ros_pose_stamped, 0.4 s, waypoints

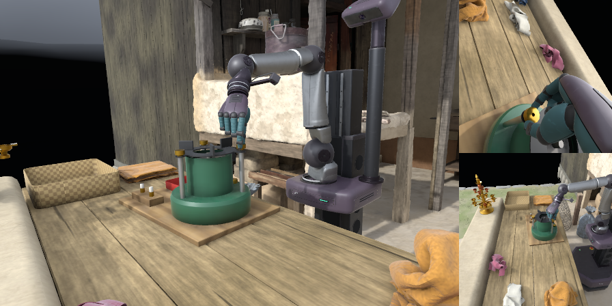R 521 60 211, 0 0 -100, 80 60 0, 10, tips 15 29 124, 15 64 125, 7 44 68, -10 40 61, -21 39 55. Base. Camera 1095 676 347, -64 -74 -19, -75 66 -4
pose: {position: {x: 0.5207, y: 0.0601, z: 0.2113}, orientation: {x: 0.448, y: 0.894, z: -0.001, w: 0.001}}
gripper: {position: 0.0099}
thumb: {thumb_x: 0.0148, thumb_y: 0.0290, thumb_z: 0.1241}
index: {index_x: 0.0153, index_y: 0.0642, index_z: 0.1250}
middle: {middle_x: 0.0065, middle_y: 0.0436, middle_z: 0.0680}
ring: {ring_x: -0.0095, ring_y: 0.0401, ring_z: 0.0606}
little: {little_x: -0.0206, little_y: 0.0395, little_z: 0.0549}
base: {forward: 0.0000, left: 0.0000, turn_left: 0.000}

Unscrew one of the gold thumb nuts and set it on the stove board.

pose: {position: {x: 0.5201, y: 0.0603, z: 0.2145}, orientation: {x: 0.300, y: 0.954, z: -0.002, w: 0.001}}
gripper: {position: 0.0000}
thumb: {thumb_x: 0.0157, thumb_y: 0.0392, thumb_z: 0.1215}
index: {index_x: 0.0170, index_y: 0.0529, index_z: 0.1218}
middle: {middle_x: 0.0066, middle_y: 0.0437, middle_z: 0.0636}
ring: {ring_x: -0.0095, ring_y: 0.0411, ring_z: 0.0574}
little: {little_x: -0.0206, little_y: 0.0397, little_z: 0.0525}
base: {forward: -0.0001, left: 0.0000, turn_left: 0.000}
